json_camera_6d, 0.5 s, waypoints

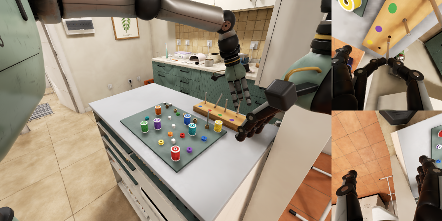R 192 68 222, 5 87 49, -44 -42 79, 126, tips 0 -75 145, 23 74 147, 0 74 147, -23 74 147. L 329 -61 652, 36 88 31, 33 -43 84, 1, tips 0 11 145, 23 -78 145, 0 -8 146, -23 -87 141. Base. Camera 422, -5 -87 -49
{"right": {"position": [0.192, 0.068, 0.222], "rotation": [-0.896, 0.256, -0.363, -0.441, -0.420, 0.793], "gripper": 0.126, "thumb": [0.000, -0.075, 0.145], "index": [0.023, 0.074, 0.147], "middle": [0.000, 0.074, 0.147], "ring": [-0.023, 0.074, 0.147]}, "left": {"position": [0.329, -0.061, 0.652], "rotation": [-0.872, 0.205, 0.445, 0.329, -0.429, 0.841], "gripper": 0.001, "thumb": [0.000, 0.011, 0.145], "index": [0.023, -0.078, 0.145], "middle": [0.000, -0.008, 0.146], "ring": [-0.023, -0.087, 0.141]}, "base": [0.000, 0.000, 0.000]}

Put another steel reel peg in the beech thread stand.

{"right": {"position": [0.192, 0.068, 0.222], "rotation": [-0.896, 0.255, -0.363, -0.441, -0.420, 0.793], "gripper": 0.126, "thumb": [0.000, -0.075, 0.145], "index": [0.023, 0.074, 0.147], "middle": [0.000, 0.074, 0.147], "ring": [-0.023, 0.074, 0.147]}, "left": {"position": [0.330, -0.047, 0.660], "rotation": [-0.872, 0.205, 0.445, 0.329, -0.429, 0.841], "gripper": 0.000, "thumb": [0.000, 0.002, 0.141], "index": [0.023, -0.077, 0.145], "middle": [0.000, 0.005, 0.140], "ring": [-0.023, -0.087, 0.141]}, "base": [0.000, 0.000, 0.000]}
